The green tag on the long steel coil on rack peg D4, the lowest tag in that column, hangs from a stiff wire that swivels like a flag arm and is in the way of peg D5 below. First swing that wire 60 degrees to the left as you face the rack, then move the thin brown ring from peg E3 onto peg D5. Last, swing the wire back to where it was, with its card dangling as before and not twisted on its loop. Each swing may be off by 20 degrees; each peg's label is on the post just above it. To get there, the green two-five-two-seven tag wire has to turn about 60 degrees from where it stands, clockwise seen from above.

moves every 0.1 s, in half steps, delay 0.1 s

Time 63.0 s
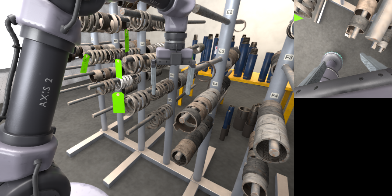C524 R522555381500600500600500504110e470486321

hold
hold
hold
R495502504501504498500
R486502509501508498500
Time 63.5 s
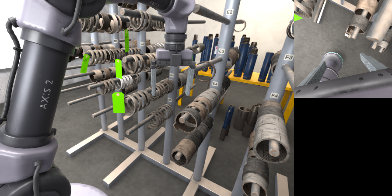C524 R522556381500600500600500503110e470486321

R474502518504516495500
R467504528505524494500
R461504533506530492500
R457506538506532492500
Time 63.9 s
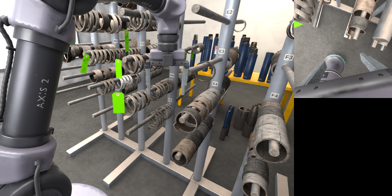C524 R516556386505600502599496489110e465485320

R456506540508532493500
R455508541508532493500
R458508541508534493500
R458510541508534493500
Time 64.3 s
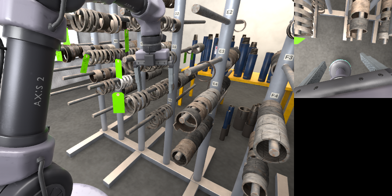C524 R508558394511599505594491467110e462484321

R458510541509534494500
R458510541509532494500
R458510541509532494500
R459512539510532493500
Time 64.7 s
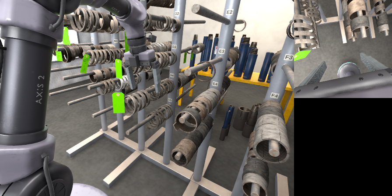C524 R498560402518598507582489444110e459485324

R457512538510532493500
R456512537510534493500
R457514538510534493500
R459514537512532494500
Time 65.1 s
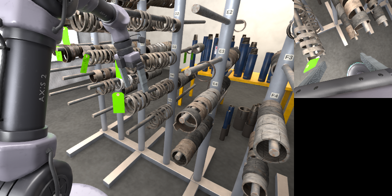C524 R489562411526596508564489424110e455486328

R460514535512532494500
R458516534510532493500
R458522534511530491500
R460524535513530492500
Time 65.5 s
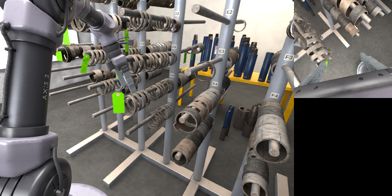C524 R480566419533594507543492410110e452489335

R463524530512528494500
R467524525509526494500
R477520518508518496500
R486512512507510498500
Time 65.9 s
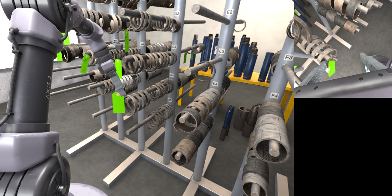C524 R471571426541591507520498402110e446494343

hold
hold
R500500500500500500500
hold
